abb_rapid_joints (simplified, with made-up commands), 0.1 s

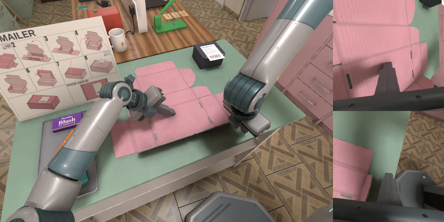R joints 122 13 -122 129 -66 76 12, 381 -142 48, -11 -42 -90, -99 9 7, 0. L joints 72 35 -72 95 106 -68 40, 601 20 16, -13 -67 -73, -18 -71 68, 0. Torso joints 534. Base. Camera 305 245 552, 48 -32 -82, -56 -83 0
T_ROB_R: MoveAbsJ [121.9,12.6,-122.4,129.4,-65.7,76.4,12.5], v10, fine, tool0;
T_ROB_R: g_MoveTo 0.0;
T_ROB_L: MoveAbsJ [71.8,34.5,-71.9,95.2,106.3,-67.6,40.2], v10, fine, tool0;
T_ROB_L: g_MoveTo 0.0;
Set_torso [534.3];
Set_base [0.0,0.0,0.0];

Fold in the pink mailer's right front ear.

T_ROB_R: MoveAbsJ [121.7,13.8,-122.8,127.2,-65.8,77.8,9.2], v100, fine, tool0;
T_ROB_L: MoveAbsJ [71.3,33.9,-73.5,94.9,105.0,-68.4,40.7], v150, fine, tool0;
T_ROB_L: g_MoveTo 0.2;
Set_torso [532.9];
